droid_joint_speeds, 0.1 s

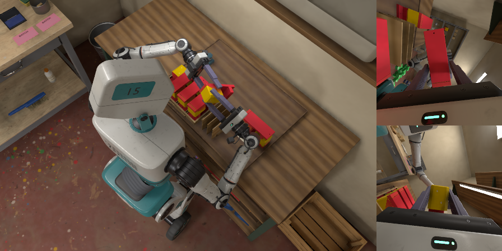R joints 8 20 8 124 -62 72 -114, 368 -83 284, 9 96 25, 42 -27 87, 55. L joints 66 31 -60 93 140 -60 -126, 407 -76 267, -32 -94 -13, 42 -27 87, 69. Torso joints 315. Base. Camera -222 -484 1458, 33 29 -90, 64 -77 -2

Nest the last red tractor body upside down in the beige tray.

[0.00, 0.00, 0.00, 0.00, 0.00, 0.00, 0.00, 0.65, 0.00, 0.00, 0.00, 0.00, 0.00, 0.00, 0.00, 0.64, 0.000, 0.000, 0.000, 0.00]
